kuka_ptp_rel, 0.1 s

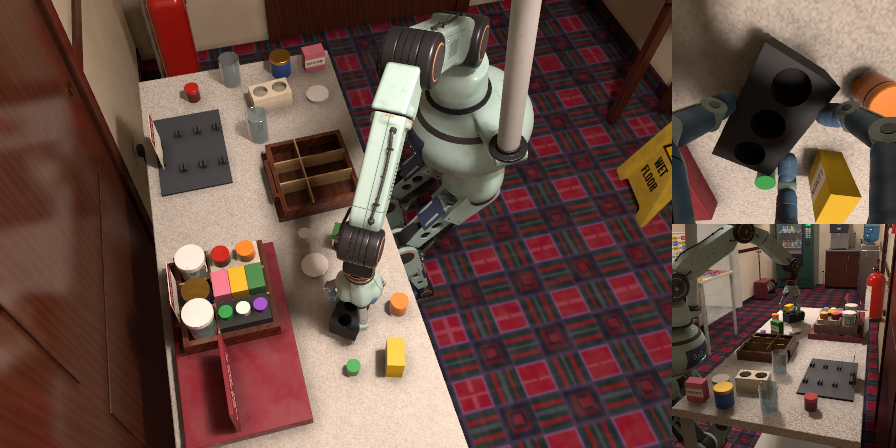R joints -55 47 75 -9 52 -85, 331 502 65, 0 1 -100, -82 57 0, 65, tips 0 -50 147, 29 21 145, -29 21 145. Torso joints 255. Base. Camera 502 1058 1260, -12 -54 -83, -97 23 0

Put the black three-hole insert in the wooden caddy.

PTP_REL {A1 -0.08, A2 -0.86, A3 0.03, A4 0.08, A5 0.83, A6 -0.07}
GRIP(50.5)
SET_thumb({thumb_x 0.0, thumb_y -2.0, thumb_z 1.0})
SET_index({index_x 0.6, index_y 1.2, index_z 0.6})
SET_middle({middle_x -0.5, middle_y 1.3, middle_z 0.7})
